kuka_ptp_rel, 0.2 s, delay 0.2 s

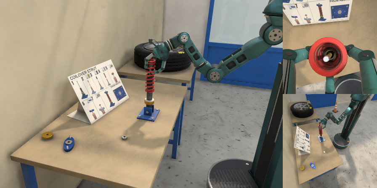R joints 15 40 101 18 -80 139, 669 -143 1012, 45 -27 -85, -84 -44 -31, 48, tips 0 -34 152, 24 14 152, -31 18 152. Torso joints 606. Base. Camera 801 1206 1450, -5 -91 -41, -100 5 2

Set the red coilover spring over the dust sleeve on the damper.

PTP_REL {A1 0.03, A2 -1.43, A3 -0.76, A4 0.23, A5 2.08, A6 -0.74}
GRIP(32.9)
